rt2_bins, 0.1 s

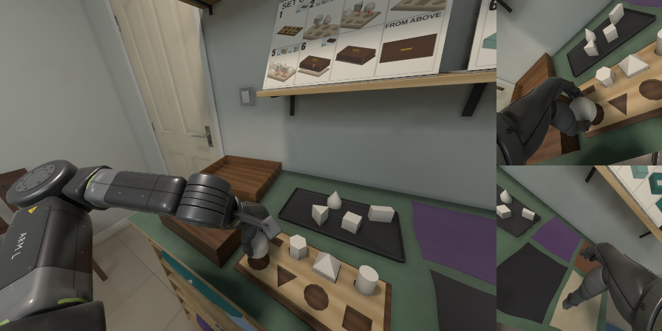R 440 -319 284, 0 0 -100, 100 0 0, 96, tips 15 -12 123, 21 106 124, 4 106 125, -13 107 122, -28 104 102. L 393 225 84, 2 0 -100, -100 -4 -2, 49, tips 15 -14 124, 24 -77 125, 6 -78 125, -10 -42 56, -22 -42 51. Base. Head 34 17. Camera 161 53 429, 72 54 -43, 56 -82 -10

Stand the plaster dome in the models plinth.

0 128 128 128 128 128 128 0 128 128 128 128 128 128 128 128 128 128 128 128 128 128 128 128 128 122 128 128 128 166 128 128 128 128 128 128 128 128 128 128 128 128 128 128 128 128 128 128 128 128
